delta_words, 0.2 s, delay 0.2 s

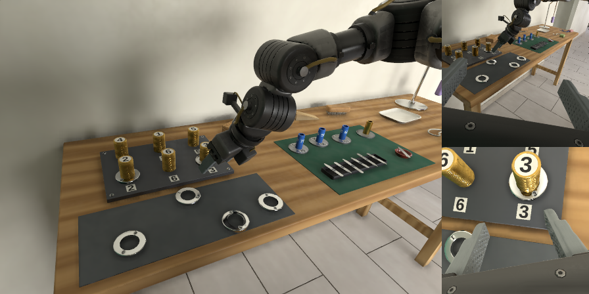R 11 344 515, -40 82 41, 72 0 69, 67. L -201 151 -37, 49 7 87, 86 12 -50, 110. Camera 394, 3 51 86, 100 -6 0

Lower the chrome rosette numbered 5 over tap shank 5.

R right 28 down 1 near 88 tipnear 2 ccw 5 tipright 2 L right 0
